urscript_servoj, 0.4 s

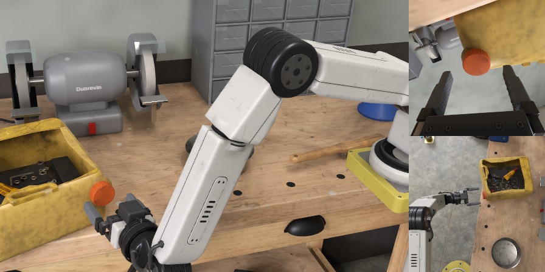R joints -9 67 90 -97 87 166, 617 -113 951, 27 -96 0, 95 27 14, 68. Camera 721 637 1511, -29 -82 -49, -95 31 4
servoj([-0.1504, 1.1706, 1.5780, -1.6844, 1.5261, 2.8920])
rq_move(0)

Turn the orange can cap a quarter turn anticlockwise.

servoj([-0.2732, 1.1656, 1.5939, -1.5697, 1.5730, 2.8995])
